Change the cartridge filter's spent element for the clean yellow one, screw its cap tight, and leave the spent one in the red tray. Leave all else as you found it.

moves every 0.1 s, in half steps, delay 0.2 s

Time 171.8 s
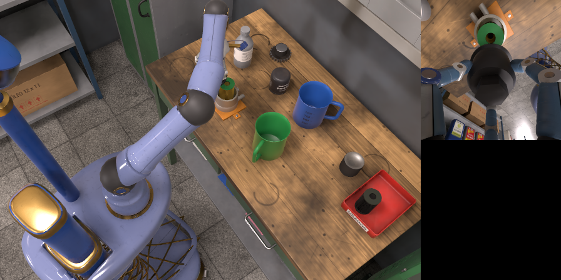C560 R507769479499600500449499414063t500462645i534521646m465521646e492711398

R518514501500498498500
hold
hold
hold
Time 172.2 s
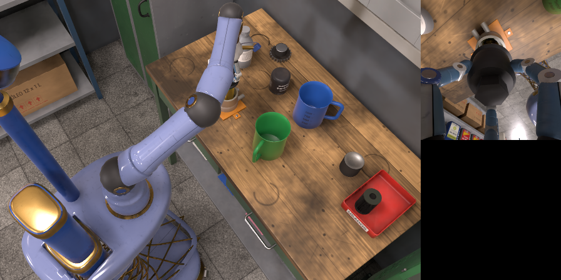C560 R515772479500600500452499412063t500462645i534521646m465521646e496717400

hold
hold
R498498500
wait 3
R498510500500494500500
R498524502500488500500
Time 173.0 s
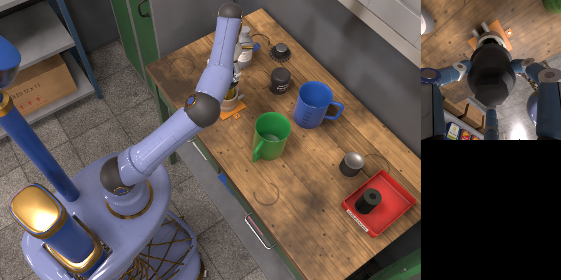C560 R515771479500600500452500412063t500462645i534521646m465521646e496716400

R500538502500480500500
R500548500502472500500
R500548498500470500500
R500542498500474500500
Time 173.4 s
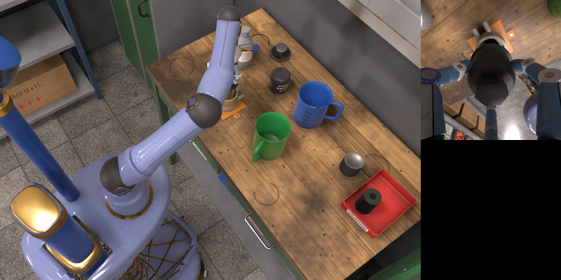C560 R515778479500600500462500407063t500462645i534521646m465521646e498719399

R498536500t500531489m545477473
R500528500500496500500
R500520500
R500512500
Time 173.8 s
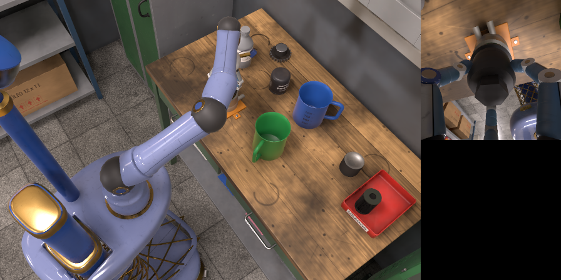C560 R515787479500600500476500403063t500462645i534521646m465521646e501722399

R498508500
hold
hold
R498508500500544500500
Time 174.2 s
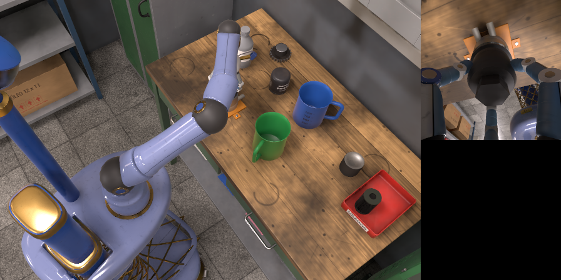C560 R515788479500600500476500403063t500462645i535520646m466521646e501722398

R498508500500590500500e490488503
R498508500500610500500t500530489i454480475m543476474
R498508500500612502500
R498508500500610502500
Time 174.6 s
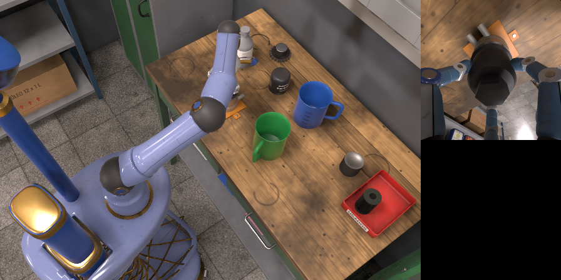C560 R515788479501600500431501428063t500462645i536520646m467522645e499719399

R498508502500612500500
R496508502500612500500
R496508502502610502500e483484507
R496508502502610502500e485488507
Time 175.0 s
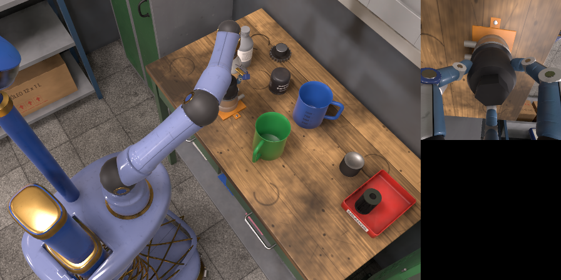C560 R515788479501600500400501501063t500461646i536520646m466521645e494714401

R496508502500612500500e481486512
R496508502500610500500
R498508504502610500500
R498506504502612500500
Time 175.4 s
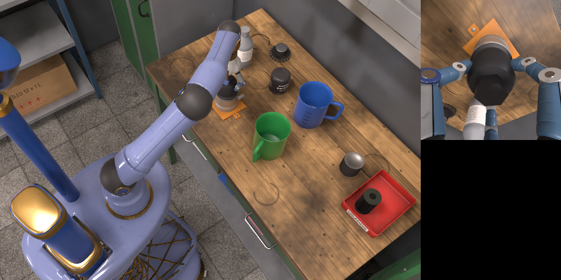C560 R515789478501600499425501566063t500461646i535519646m466520645e491712402

R498506504502612500500
R498506504502610500500
R498506504502610500500e483490509
R498506504502612498500
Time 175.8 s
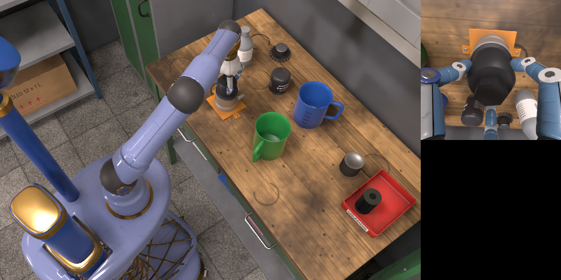C560 R515789478500600499507501600063t500461646i535520646m465520645e484707406

R498506504502610498500
R498506504502610498500
R500506504502610498500
R500506504502612498500
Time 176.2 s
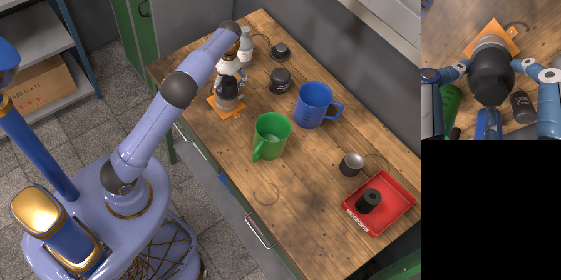C560 R515789478499600500577501564063t500461646i534520646m465520645e480705408

R500506502502612498500e483494511
R500506502500610498500
R500506502500612498500
R500506502500612498500
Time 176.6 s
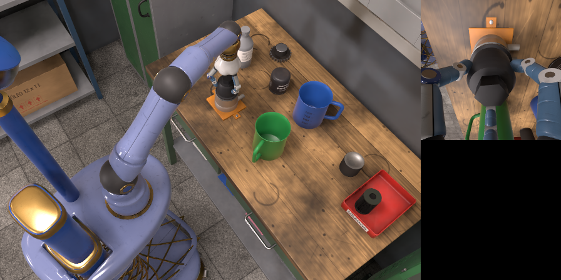C560 R515789479499600500600501498063t500462645i534521646m465520645e477704410

R500504502500610498500
R500504502500612498500
R498504500500612498500i455479475m544478475e485498511
R498504500500610498500
